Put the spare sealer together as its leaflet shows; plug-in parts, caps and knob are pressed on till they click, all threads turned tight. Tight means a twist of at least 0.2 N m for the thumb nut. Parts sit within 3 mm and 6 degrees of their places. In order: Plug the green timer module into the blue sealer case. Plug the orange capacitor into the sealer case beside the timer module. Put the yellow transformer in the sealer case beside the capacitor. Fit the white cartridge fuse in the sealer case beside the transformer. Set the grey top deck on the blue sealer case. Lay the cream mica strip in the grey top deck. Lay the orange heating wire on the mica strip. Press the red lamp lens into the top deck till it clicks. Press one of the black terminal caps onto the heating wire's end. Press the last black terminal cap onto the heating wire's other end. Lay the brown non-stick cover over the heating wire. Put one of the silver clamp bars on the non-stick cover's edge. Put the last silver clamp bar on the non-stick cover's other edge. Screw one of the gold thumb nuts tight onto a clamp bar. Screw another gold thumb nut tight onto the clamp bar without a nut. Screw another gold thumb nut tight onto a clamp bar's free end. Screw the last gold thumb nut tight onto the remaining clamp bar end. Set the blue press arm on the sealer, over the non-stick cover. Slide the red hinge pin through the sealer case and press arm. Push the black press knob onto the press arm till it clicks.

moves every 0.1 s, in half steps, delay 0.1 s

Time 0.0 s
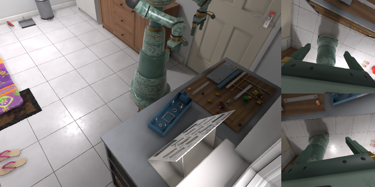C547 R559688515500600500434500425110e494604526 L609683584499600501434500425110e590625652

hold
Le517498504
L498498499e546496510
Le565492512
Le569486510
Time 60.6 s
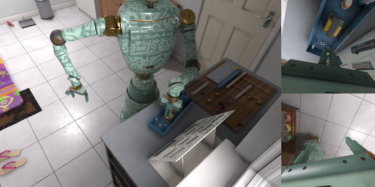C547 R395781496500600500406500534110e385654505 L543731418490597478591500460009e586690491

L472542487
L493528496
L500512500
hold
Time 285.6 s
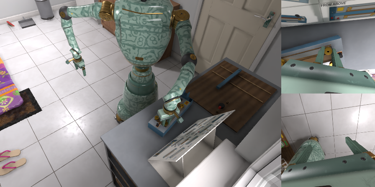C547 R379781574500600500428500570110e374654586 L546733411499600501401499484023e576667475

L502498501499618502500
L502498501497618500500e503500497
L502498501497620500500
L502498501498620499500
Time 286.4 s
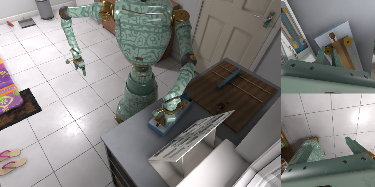C547 R379781574500600500428500570110e374654586 L546733411499600501506499600023e575668476

L502498501498618499500e501496498
L502498501497620500500
L502498501497620500500
L502500501497618500500
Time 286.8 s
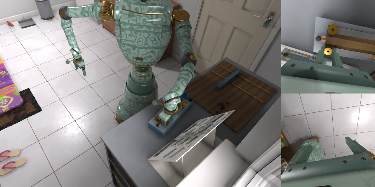C547 R379781574500600500428500570110e374654586 L546733411499600501581500558023e575668476

L502500501497618500500
L502500501499618502500
L502500501499620502500
L502500501499614502500
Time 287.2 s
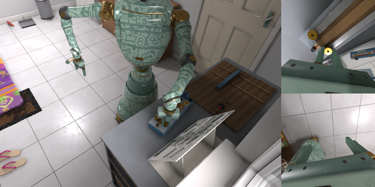C547 R379781574500600500428500570110e374654586 L546733411499600501597501474023e575669476

L502500501499586502500
L502498501499552502510
L502498501500524500509
L502498501500508500500
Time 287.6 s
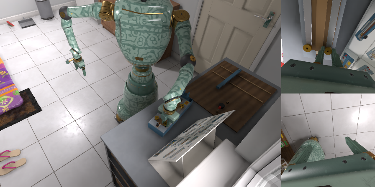C547 R379781574500600500428500570110e374654586 L546733411499600501568501427033e575669476

L500500500
L500500500500490500500
L500500500500450500500e504492498
L500498500500406500500
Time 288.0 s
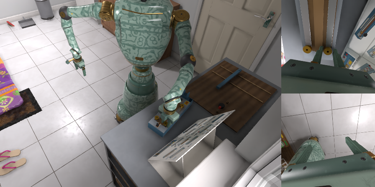C547 R379781574500600500428500570110e374654586 L546733411499600501572501431032e575669476

L502498501500384500500
L502500501503382500500
L500500500503382500500
L498498499500382500500
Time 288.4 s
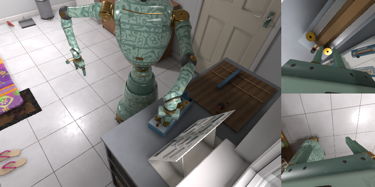C547 R379781574500600500428500570110e374654586 L546733411499600501600501508032e575668476

L500498500500380500500
L502498501502380501500
L502498501503382500500e501494498
L499500502503380500500
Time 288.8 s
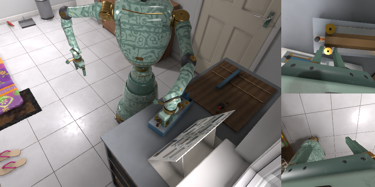C547 R379781574500600500428500570110e374654586 L546733411499600501556500583032e576668476

L499500502501380498500
L500500503501380498500
L502498501502382501500
L502498501502382501500
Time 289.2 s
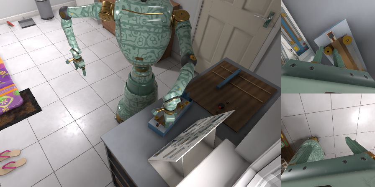C547 R379781574500600500428500570110e374654586 L546733411499600501471499596032e576668476

L500500500503380500500e498490499
L499500502503382500500
L500498500500380500500
L500498500500382500500
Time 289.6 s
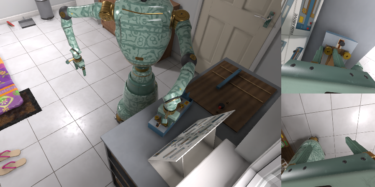C547 R379781574500600500428500570110e374654586 L546733411499600501407499537032e576667475

L502498501502380501500
L500498500502382501500
L500500500503382500500
L500500500503382500500
